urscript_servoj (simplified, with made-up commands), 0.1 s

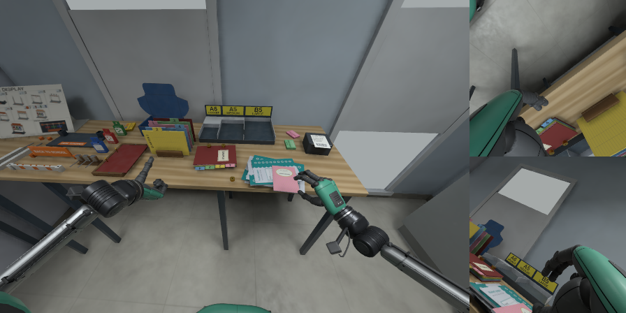R joints -12 59 -21 112 47 23 1, 468 -205 972, 73 44 -52, 45 25 86, 40, tips 15 19 124, 23 74 125, 6 74 125, -10 40 66, -21 39 60. L joints -13 50 -1 133 22 -63 -143, 468 300 1004, 100 0 -9, 9 0 100, 96, tips 15 12 123, 23 -106 124, 6 -106 125, -10 -40 66, -21 -39 60. Torso joints 338. Base. Head 3 38. Camera 104 4 1405, 76 4 -65, 5 -100 0
right: servoj([-0.2029, 1.0382, -0.3589, 1.9502, 0.8157, 0.4079, 0.0206])
right: rq_move(148)
right: set_thumb([0.015, 0.019, 0.124])
right: set_index([0.023, 0.074, 0.125])
right: set_middle([0.006, 0.074, 0.125])
right: set_ring([-0.010, 0.040, 0.066])
right: set_little([-0.021, 0.039, 0.060])
left: servoj([-0.2311, 0.8710, -0.0156, 2.3291, 0.3775, -1.0949, -2.5008])
left: rq_move(0)
left: set_thumb([0.015, 0.012, 0.123])
left: set_index([0.023, -0.106, 0.124])
left: set_middle([0.006, -0.106, 0.125])
left: set_ring([-0.010, -0.040, 0.066])
left: set_little([-0.021, -0.039, 0.060])
set_torso([0.338])
set_base([0.000, 0.000, 0.0000])
set_head([0.0517, 0.6629])

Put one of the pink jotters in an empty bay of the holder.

right: servoj([-0.2886, 0.7774, -0.2912, 1.9480, 0.8015, 0.4020, -0.2243])
right: rq_move(143)
right: set_thumb([0.014, 0.018, 0.124])
right: set_middle([0.006, 0.075, 0.125])
right: set_ring([-0.010, 0.040, 0.067])
left: servoj([-0.2303, 0.8712, -0.0160, 2.3284, 0.3778, -1.0947, -2.5011])
left: set_little([-0.020, -0.039, 0.060])
set_base([0.000, 0.000, 0.0002])
set_head([0.0546, 0.6619])
